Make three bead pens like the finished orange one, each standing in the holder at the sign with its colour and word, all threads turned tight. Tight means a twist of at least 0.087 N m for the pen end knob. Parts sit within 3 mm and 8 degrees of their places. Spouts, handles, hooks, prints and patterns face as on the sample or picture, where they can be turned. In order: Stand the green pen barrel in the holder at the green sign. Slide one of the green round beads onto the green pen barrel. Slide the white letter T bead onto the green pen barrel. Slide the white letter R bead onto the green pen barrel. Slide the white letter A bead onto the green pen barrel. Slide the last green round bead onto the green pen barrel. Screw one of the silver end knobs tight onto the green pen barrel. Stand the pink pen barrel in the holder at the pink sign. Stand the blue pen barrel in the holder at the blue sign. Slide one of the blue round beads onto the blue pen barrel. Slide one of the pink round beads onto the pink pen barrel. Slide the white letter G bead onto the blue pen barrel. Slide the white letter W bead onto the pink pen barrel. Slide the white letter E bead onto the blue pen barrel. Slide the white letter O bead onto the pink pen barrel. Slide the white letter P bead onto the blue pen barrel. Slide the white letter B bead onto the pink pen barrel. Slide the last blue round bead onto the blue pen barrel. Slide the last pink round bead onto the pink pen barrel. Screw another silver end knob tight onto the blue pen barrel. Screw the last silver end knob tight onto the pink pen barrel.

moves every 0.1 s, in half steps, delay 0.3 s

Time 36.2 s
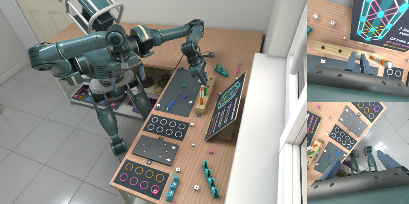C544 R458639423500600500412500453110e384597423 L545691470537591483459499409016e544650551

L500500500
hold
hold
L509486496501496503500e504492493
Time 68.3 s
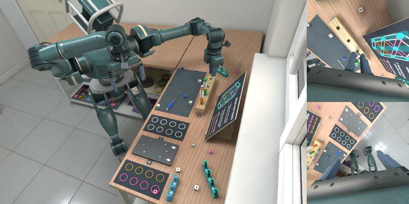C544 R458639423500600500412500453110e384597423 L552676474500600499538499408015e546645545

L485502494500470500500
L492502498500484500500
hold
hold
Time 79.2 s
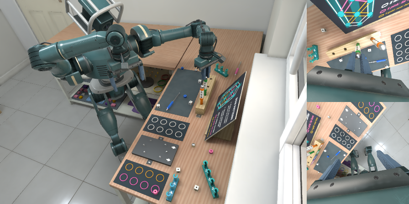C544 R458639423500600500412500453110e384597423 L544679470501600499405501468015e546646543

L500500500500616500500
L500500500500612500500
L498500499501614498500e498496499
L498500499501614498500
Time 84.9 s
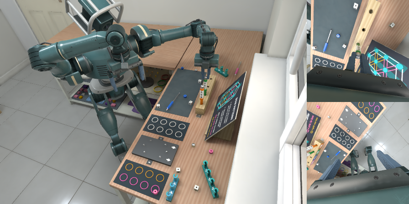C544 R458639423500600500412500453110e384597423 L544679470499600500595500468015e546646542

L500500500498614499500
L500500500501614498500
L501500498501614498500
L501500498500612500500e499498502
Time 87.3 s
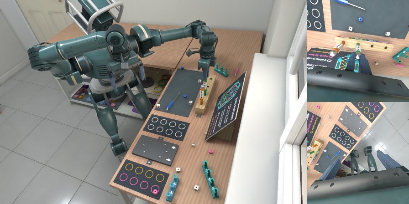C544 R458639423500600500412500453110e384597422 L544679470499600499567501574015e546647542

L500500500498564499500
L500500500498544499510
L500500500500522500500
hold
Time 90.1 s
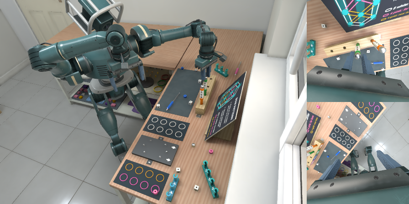C544 R458639423500600500412500453110e384597422 L545679470501600499435500424025e546647542

L500500500500388500500
L500500500499388502500
L500500500497388501500
L499500502498388499500
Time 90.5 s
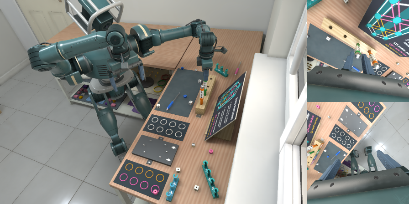C544 R458639423500600500412500453110e384597422 L545679470501600500513500401025e546646542

L499500502500398500500e498496504
L500500500500414500500
L501500498500436500500
L500500500500458500475
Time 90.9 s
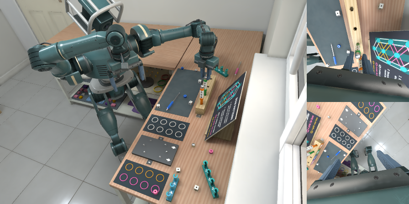C544 R458639423500600500412500453110e384597422 L544679470500600499575499433025e546647542

L500500500500478500500
hold
hold
hold
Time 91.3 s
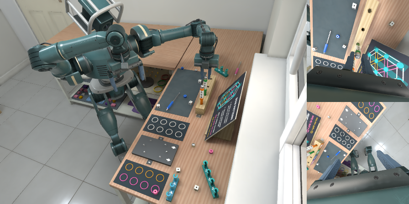C544 R458639423500600500412500453110e384597422 L545679470500600500596500471016e546646542

hold
L500500500500546500500
L500500500500592500500
L500500500500612500500
L500500500500612500500e498496504
L500500500500612500500
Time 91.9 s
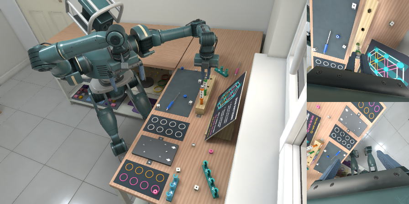C544 R458639423500600500412500453110e384597422 L545679470500600500587500450015e546646542

L500500500500614500500
L500500500501612498500
L500500500501614498500
L500500500501614498500
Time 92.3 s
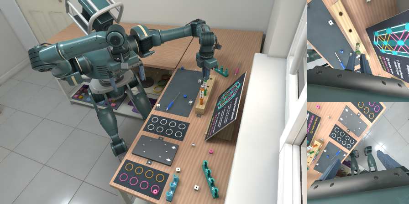C544 R458639423500600500412500453110e384597422 L544679470500600499522499402015e546646542

L502500501501612498500
L502500501501612498500e499498502
L501500498501612498500
L501500498501612498500
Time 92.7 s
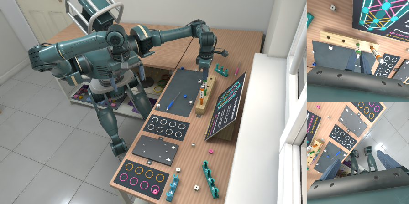C544 R458639423500600500412500453110e384597422 L544679470501600499450500413015e546647542

L501500498501612498500
L500500500501614498500e498496504
L500500500499616497500
L502500501498612499500
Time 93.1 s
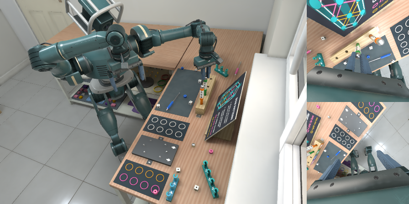C544 R458639423500600500412500453110e384597422 L544679470501600499401500488015e546647542

L503500499500612500500
L501500498499614497500
L499500497499614497500
L500500500498614499500
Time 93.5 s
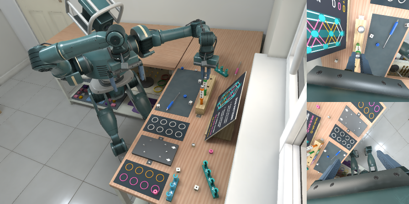C544 R458639423500600500412500453110e384597422 L544679470500600498425501566015e546647543

L501500498498614499500e498496504
L501500498498612499500
L500500500498612499500
L498500499498614499500
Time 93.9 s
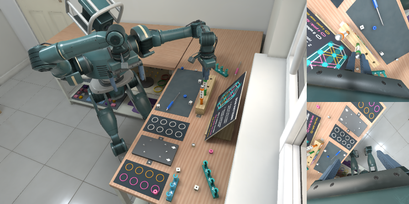C544 R458639423500600500412500453110e384597422 L544679470499600499501501600015e546647542

L498500499498610499500
L498500499500578500500
L500500500500546500500
L500500500500482500500
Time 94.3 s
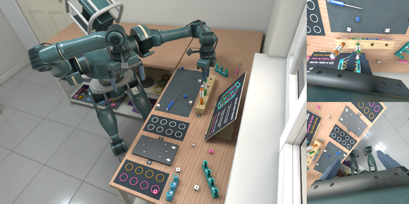C544 R458639423500600500412500453110e384597422 L545679470500600499574501567015e546648542

hold
hold
hold
hold
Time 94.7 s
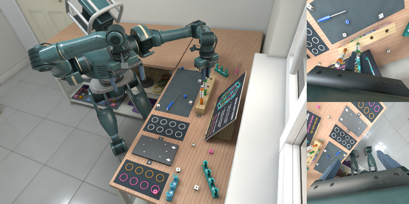C544 R458639423500600500412500453110e384597422 L544679470500600499583501556015e546648542

L500500500500520500500
L500502500502538501500
L500502500502546501500
L500502500502546501500
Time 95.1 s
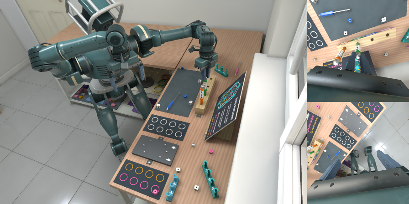C544 R458639423500600500412500453110e384597422 L544679470500600499583501556015e546648542

L500500500500488500500
hold
hold
hold
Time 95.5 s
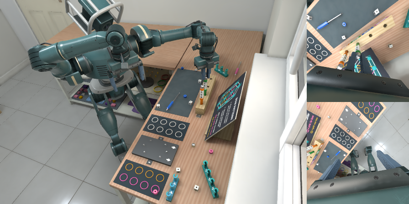C544 R458639423500600500412500453110e384597422 L545679470500600499593500537015e546648542

hold
L500500500500494500500
L500500500500486500500
L500500500500488500500
L500500500500494500515
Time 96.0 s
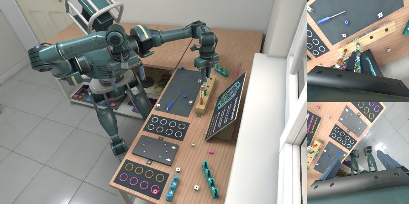C544 R458639423500600500412500453110e384597422 L545679470500600499590500543015e546648542

hold
hold
hold
hold
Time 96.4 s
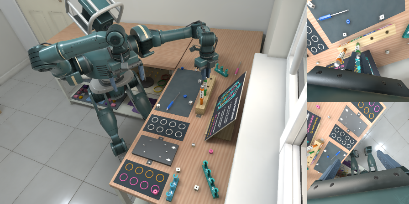C544 R458639423500600500412500453110e384597422 L545679470500600499587501550023e546648542

hold
L501486498502492501500
L504472497504480502500
L513474500504462502500
L523484508504448505500
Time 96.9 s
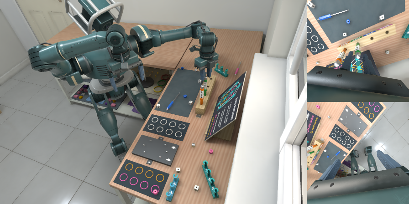C544 R458639423500600500412500453110e384597422 L545679470500600499586500550030e546648541

L542496528506444505500
L556502549506444505500
L566506564503446506500
L569506570502448505500
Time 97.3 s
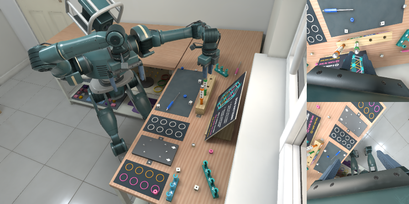C544 R458639423500600500412500453110e384597422 L547674470497600501571501571030e547647539

L571508571502450505500
L571510571502452505500
L572510574502454505500
L572512574502454505500
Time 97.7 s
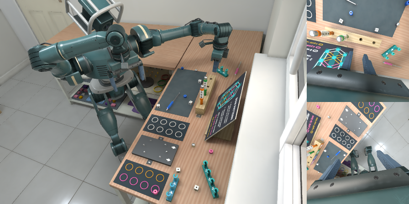C544 R458639423500600500412500453110e384597422 L563675485491600502533501595030e544648551

L572516574502454505500
L570520573499452506500
L567524571499450506500
L565532570499450506500
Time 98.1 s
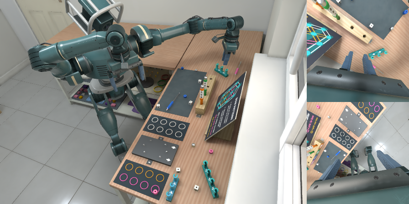C544 R458639423500600500412500453110e384597422 L578678500486599499498501600030e542648558

L561540561498450504500
L555548558498448504500
L547560552497448505500
L540572544497448505500
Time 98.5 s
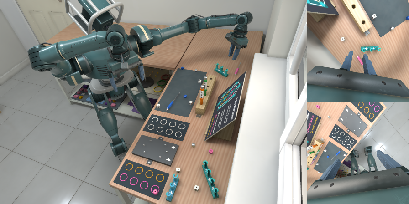C544 R458639423500600500412500453110e384597422 L591682514482598492466501594030e542648560

L536578539495448504500
L533574533495452502500
L525560526497462501500
L514540516497474501500
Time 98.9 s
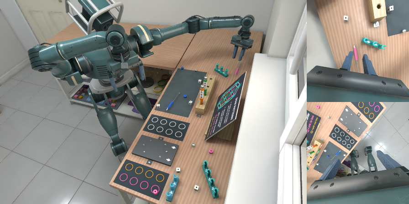C544 R458639423500600500412500453110e384597422 L603698526483597482429501570030e541649561

L507520508
L503506504500496500500
hold
hold
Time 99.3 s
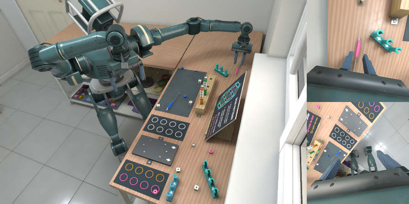C544 R458639423500600500412500453110e384597422 L607708531486596475414501551030e541651561

hold
hold
L500522500
L500542500
L501546498
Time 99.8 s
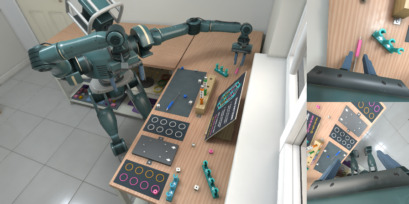C544 R458639423500600500412500453110e384597422 L607709531487596475413501549030e541651561

L501536498
L500522500
L499508502
hold
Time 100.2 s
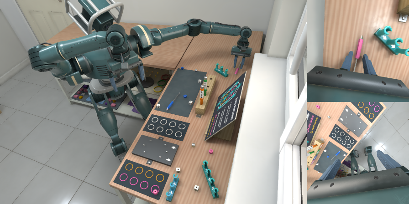C544 R458639423500600500412500453110e384597422 L607717531487596475413501549030e542653559

L500498500500500500470
hold
hold
hold
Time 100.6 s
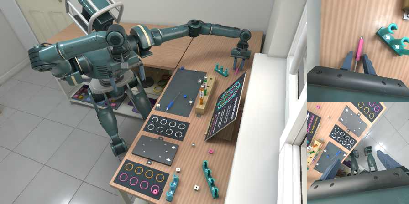C544 R458639423500600500412500453110e384597422 L607719531487596475413501549030e542653559

hold
hold
hold
hold
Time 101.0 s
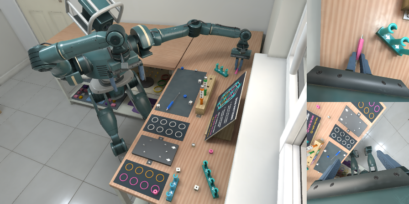C544 R458639423500600500412500453110e384597422 L607719531487596475413501549013e542653559

L498480499503494499500
L496462498506486497500
L490452497513472493500
L485456494520456492500
L484458492523446494500
L482460491524444497500
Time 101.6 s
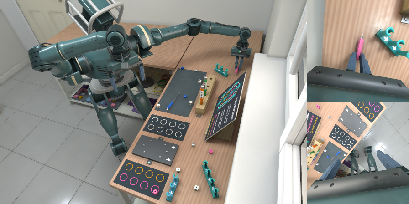C544 R458639423500600500412500453110e384597422 L607714531490597478410501543012e540649564

L480464490528444499500
L478468491529444501500
L474472489527444505500
L469474486526444507500
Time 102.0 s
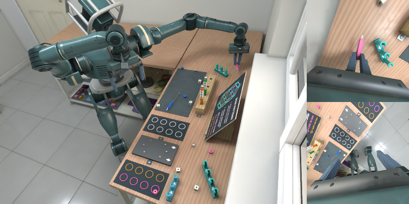C544 R458639423500600500412500453110e384597422 L603704529500600493400500506012e538646569

L466478482525444508500
L463480481525444513500
L465484482522448514500
L465488482518454514500
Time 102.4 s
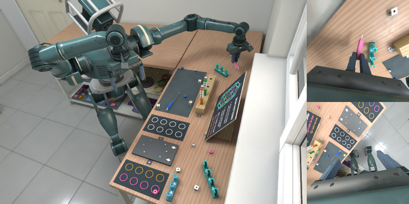C544 R458639423500600500412500453110e384597422 L597698526495599513406500465012e540648563

Re500500500 L468492483514462512500e508496475
Re500500500 L475494487511472510500e507482483
Re500500500 L482494491507476508500e504478488
Re500500500 L482496491505478507500e503478490
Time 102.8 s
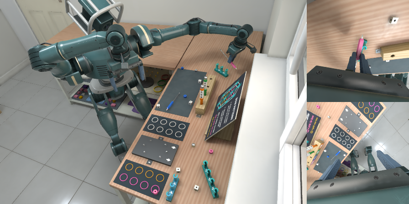C544 R458639423500600500412500453110e384597422 L590695523480596522423499436012e543651557

L482496491505480507500e501482489
L481494493507480508500e502482488
L471494487509470514500e501478485
L461494480509458518500e501470485
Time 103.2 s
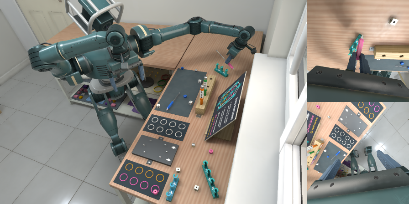C544 R458639423500600500412500453110e384597422 L585694520468592523438499421012e544646554

L456492477509450521500e501476489
L454492476509446525500e498486495
L454494476506444528500e496498507
L457494475503444529500
